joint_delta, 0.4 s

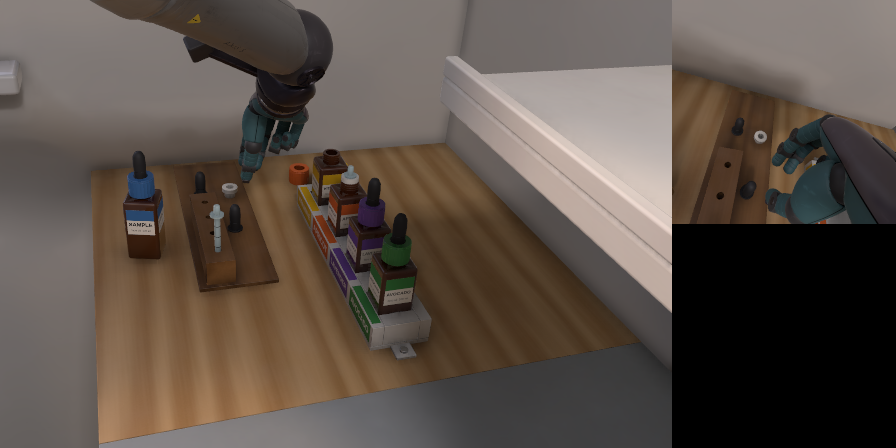R joints 72 70 59 88 -23 41 -52, 529 -173 108, -14 18 -97, 83 56 -1, 23, tips 15 28 124, 24 66 126, 6 66 125, -10 40 66, -22 39 60. Torso joints 790. Base. Camera -84 -709 534, 71 46 -53, 57 -82 7

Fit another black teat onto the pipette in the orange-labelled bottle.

R487558482481488499455501t500499500i500500500m500500500r500500500l500500500 B500500500
